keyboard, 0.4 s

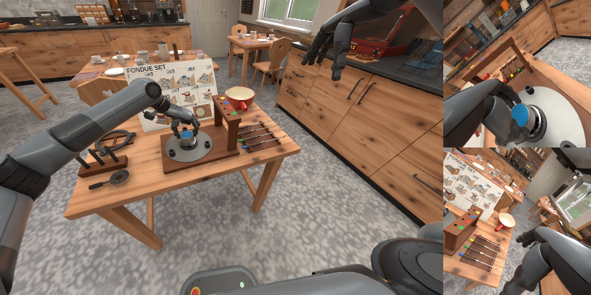R 260 126 420, 0 100 0, -13 0 99, 96, tips 17 -13 122, 29 106 123, 6 107 125, -18 107 121. L -145 401 476, 0 100 -1, -94 0 -33, 49, tips 17 -12 124, 26 -77 125, 6 -77 125, -14 -43 56. Base. Camera 1286, 0 71 70, 100 0 0

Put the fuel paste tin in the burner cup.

L> d1 f11 s1 x15
